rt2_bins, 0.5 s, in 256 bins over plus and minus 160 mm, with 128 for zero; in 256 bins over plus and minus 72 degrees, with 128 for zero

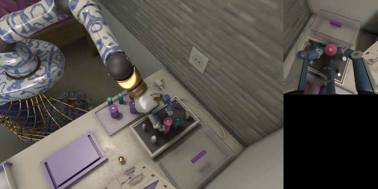R 650 -390 154, 51 -41 -75, -84 -42 -34, 28, tips 0 -23 146, 21 12 146, -17 9 145. Base. Camera 543 -632 749, 6 52 -85, 99 -13 0

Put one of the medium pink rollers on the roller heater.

0 128 127 127 128 128 128 238 128 131 127 124 126 127 132 126 127 128 128 128
